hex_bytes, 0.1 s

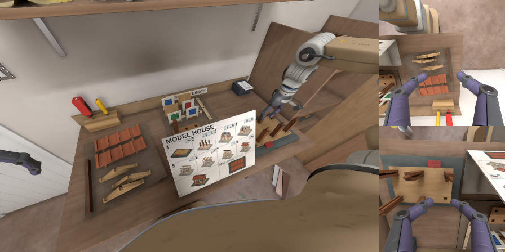R 387 450 436, -1 100 2, -93 0 -36, 34, tips 0 -25 146, 0 25 147. L -381 277 89, 0 100 0, -93 0 -37, 60, tips 0 38 146, 0 -38 147. Base. Head -21 50. Camera 644, 0 77 64, 100 0 0

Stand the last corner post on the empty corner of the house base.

71183A7C07F57E4802BC480080080080080080080080080080080080085F800800800800800800800800800800800
